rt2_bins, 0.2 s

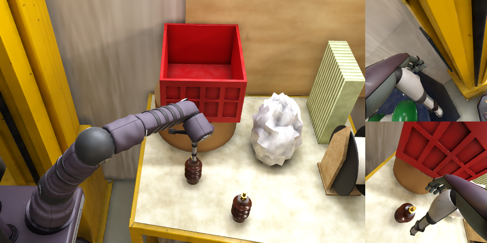R 296 -653 1013, 0 0 -100, 98 -20 0, 110, tips 15 -20 139, 21 104 141, 4 105 141, -13 105 136, -28 106 120. L 324 290 1435, 0 0 -100, -100 0 0, 114, tips 15 24 137, 21 -109 141, 4 -109 141, -13 -110 136, -28 -111 118. Camera -610 -599 2116, 68 0 -73, 1 -100 1

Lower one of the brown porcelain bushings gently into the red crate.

0 126 132 109 128 128 128 31 128 130 128 128 128 128 128 127 128 128 127 128 128 127 128 128 128 128 128 128 128 0 128 128 128 128 128 128 128 128 128 128 128 128 128 128 128
